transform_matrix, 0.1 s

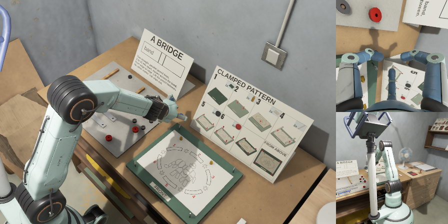R 577 11 89, 64 13 -76, 75 -33 58, 41, tips 0 -29 133, 25 14 133, -25 14 132. Base. Camera -50 -574 1147, 44 45 -78, 72 -70 1
matrix: 0.177 0.748 0.639 0.577 0.935 -0.330 0.127 0.011 0.306 0.575 -0.759 0.089; gripper: 0.041; thumb: 0.000 -0.029 0.133; index: 0.025 0.014 0.133; middle: -0.025 0.014 0.132
base: 0.000 0.000 0.000

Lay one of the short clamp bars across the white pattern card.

matrix: 0.035 0.785 0.619 0.571 0.974 -0.165 0.154 0.097 0.223 0.598 -0.770 0.072; gripper: 0.042; index: 0.025 0.014 0.132
